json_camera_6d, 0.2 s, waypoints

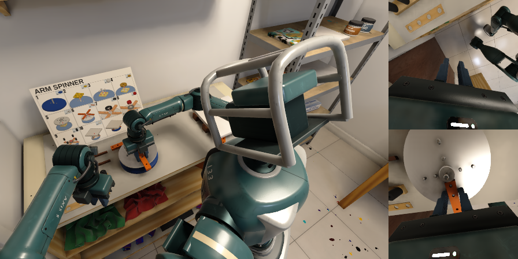R -222 116 854, -5 70 71, 83 -37 42, 27. L -279 211 593, -5 70 71, 99 12 -5, 22. Base. Camera 771, 5 -70 -71
{"right": {"position": [-0.222, 0.116, 0.854], "rotation": [-0.558, -0.609, 0.564, 0.828, -0.367, 0.424], "gripper": 0.027}, "left": {"position": [-0.279, 0.211, 0.593], "rotation": [0.118, -0.699, 0.705, 0.992, 0.120, -0.046], "gripper": 0.022}, "base": [0.000, 0.000, 0.000]}

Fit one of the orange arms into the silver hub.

{"right": {"position": [-0.222, 0.116, 0.854], "rotation": [-0.558, -0.612, 0.560, 0.828, -0.368, 0.423], "gripper": 0.034}, "left": {"position": [-0.279, 0.211, 0.593], "rotation": [0.126, -0.700, 0.703, 0.991, 0.125, -0.054], "gripper": 0.022}, "base": [0.000, 0.000, 0.000]}
